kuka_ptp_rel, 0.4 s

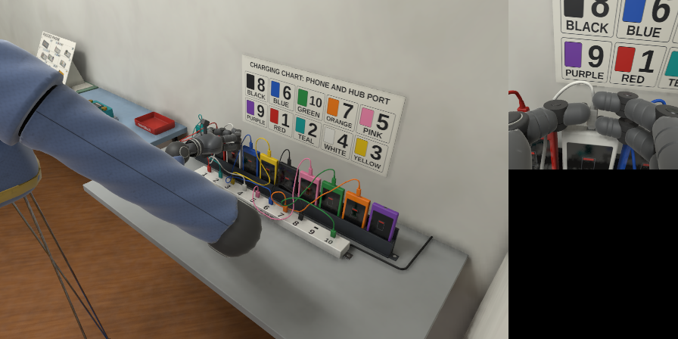R joints 42 32 -93 107 67 -43 116, 813 -28 1038, 98 13 -13, 14 -99 2, 3, tips 0 -15 158, 15 8 161, -15 13 160. Torso joints 914. Base. Camera 35 -951 1661, 58 61 -54, 73 -69 1

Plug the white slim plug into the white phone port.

PTP_REL {A1 0.45, A2 -0.04, A3 -0.61, A4 -0.25, A5 0.16, A6 -0.15, A7 0.44}
GRIP(0.0)
